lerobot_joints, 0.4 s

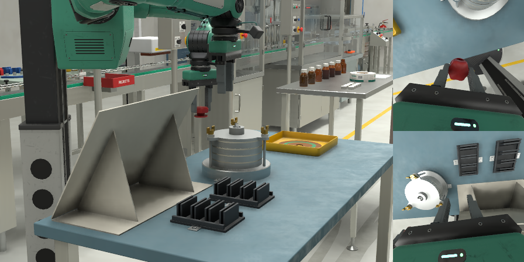R joints 108 73 -114 130 -90 82 -98, 425 -331 271, 0 0 -100, -42 -91 0, 39. L joints 86 20 -109 125 75 -76 50, 366 24 160, 0 0 -100, -84 -54 0, 42. Torso joints 788. Base. Camera 343 -1879 477, 0 98 -20, 100 -1 0
{"right_j1.pos": 108.4, "right_j2.pos": 72.6, "right_j3.pos": -113.9, "right_j4.pos": 130.4, "right_j5.pos": -90.3, "right_j6.pos": 81.7, "right_j7.pos": -98.4, "right_grip.pos": 36, "left_j1.pos": 86.0, "left_j2.pos": 20.2, "left_j3.pos": -108.9, "left_j4.pos": 125.0, "left_j5.pos": 74.7, "left_j6.pos": -75.8, "left_j7.pos": 50.2, "left_grip.pos": 38, "t1.pos": 788.3, "forward.pos": 0.0, "left.pos": 0.0, "turn_left.pos": 0.0}

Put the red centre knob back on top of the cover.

{"right_j1.pos": 108.9, "right_j2.pos": 72.6, "right_j3.pos": -113.5, "right_j4.pos": 130.5, "right_j5.pos": -89.7, "right_j6.pos": 82.2, "right_j7.pos": -98.3, "right_grip.pos": 36, "left_j1.pos": 88.6, "left_j2.pos": 8.1, "left_j3.pos": -102.5, "left_j4.pos": 109.0, "left_j5.pos": 84.5, "left_j6.pos": -78.4, "left_j7.pos": 47.2, "left_grip.pos": 29, "t1.pos": 784.0, "forward.pos": 0.0, "left.pos": 0.0, "turn_left.pos": 0.0}
